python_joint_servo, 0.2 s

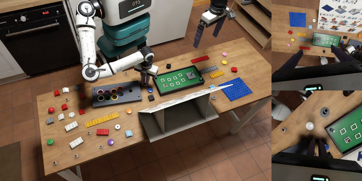R joints 56 28 -79 113 -120 96 -39, 353 -78 20, 0 -1 -100, 87 50 0, 13. L joints 130 35 -118 89 -58 89 -134, 480 199 323, 0 0 -100, 0 -100 0, 128. Torso joints 389. Base. Camera 928 -543 1046, -46 31 -83, 57 82 -1
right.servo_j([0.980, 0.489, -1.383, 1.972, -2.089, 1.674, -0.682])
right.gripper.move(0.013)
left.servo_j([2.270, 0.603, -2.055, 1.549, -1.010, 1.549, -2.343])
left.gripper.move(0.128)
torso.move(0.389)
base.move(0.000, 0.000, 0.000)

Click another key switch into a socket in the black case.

right.servo_j([0.990, 0.489, -1.375, 1.981, -2.076, 1.687, -0.676])
right.gripper.move(0.000)
